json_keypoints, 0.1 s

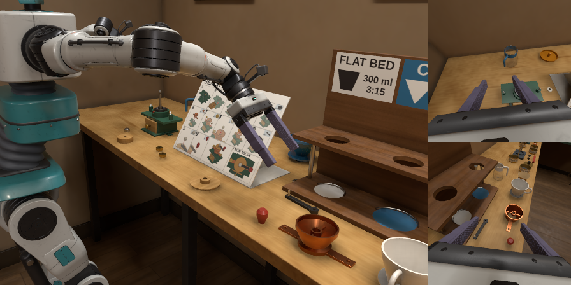R 455 -599 172, 18 -68 -71, -97 -25 0, 122. L 555 260 253, 71 4 -71, 5 -100 0, 73. Base. Camera -198 -1109 492, 61 72 -34, 77 -64 3
{"right": {"points": [434.0, -516.9, 256.8, 523.9, -580.8, 171.4, 386.5, -616.8, 172.0]}, "left": {"points": [470.1, 256.1, 338.1, 557.3, 213.8, 253.4, 552.3, 307.0, 253.1]}, "base": [0.0, 0.0, 0.000]}

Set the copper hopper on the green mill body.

{"right": {"points": [433.8, -562.8, 232.2, 510.3, -643.2, 147.8, 368.6, -652.3, 147.5]}, "left": {"points": [470.0, 255.9, 337.9, 557.3, 213.6, 253.2, 552.3, 306.8, 253.0]}}
